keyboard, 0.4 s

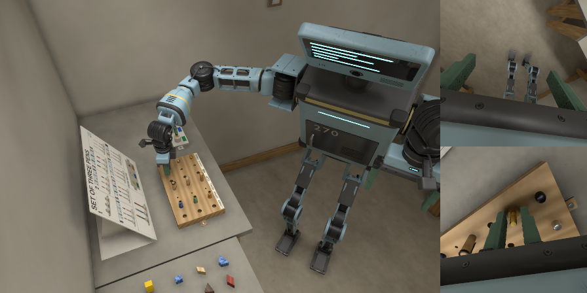R -238 937 865, 0 100 0, -1 0 100, 22. L 395 576 444, 0 100 0, -85 0 53, 110. Base. Camera 988, -1 68 73, 100 2 0

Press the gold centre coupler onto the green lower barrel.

R> x22
